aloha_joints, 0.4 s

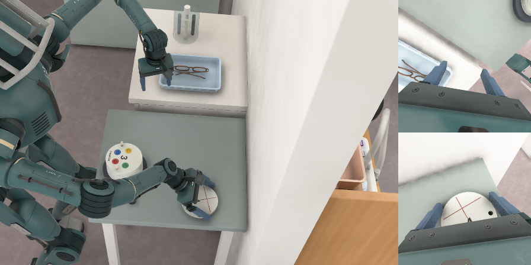R joints 92 16 -123 79 -137 48 97, 647 -86 840, 71 0 -70, -1 -100 -1, 110. L joints 114 60 -112 114 -81 84 -14, 412 270 968, 1 0 -100, -91 -42 -1, 80. Torso joints 367. Base. Camera 616 -941 2347, -2 60 -80, 99 12 7
[1.983, 1.054, -1.957, 1.994, -1.406, 1.467, -0.242, 0.72, 1.602, 0.276, -2.154, 1.375, -2.399, 0.832, 1.687, 1.00, 0.367, 0.000, 0.000, 0.000]

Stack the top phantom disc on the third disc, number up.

[1.953, 1.000, -1.945, 1.959, -1.401, 1.422, -0.232, 0.72, 1.640, 0.269, -2.175, 1.371, -2.344, 0.810, 1.647, 1.00, 0.366, 0.000, 0.000, 0.000]
